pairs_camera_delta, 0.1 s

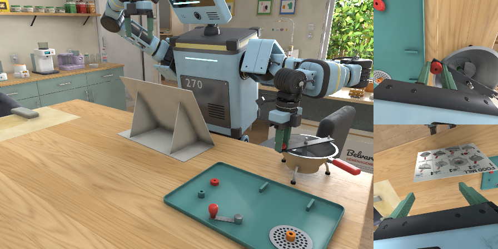R -189 -358 1132, 0 94 35, 80 21 -57, 110. L 303 67 905, 0 94 35, 76 -23 60, 27. Base. Camera 498, 0 -94 -35

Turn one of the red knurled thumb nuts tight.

R: position x=+0 y=+0 z=+0 | L: position x=+0 y=+0 z=+0 rotation rx=+0.5 ry=+24.4 rz=+9.0 grip=-8 | base forward=+0 left=+0 turn_left=+0.0
